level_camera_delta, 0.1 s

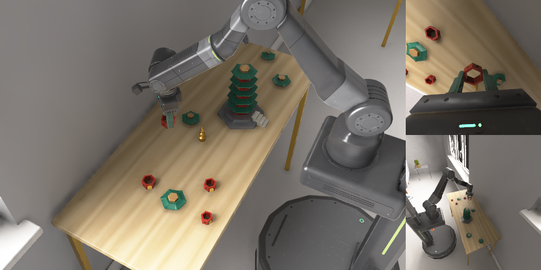R -112 1009 988, -1 100 0, -31 0 95, 42. Base. Camera 1852, 0 74 67, 100 0 0

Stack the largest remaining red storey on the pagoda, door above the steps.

R542476527500486499492 B500500500
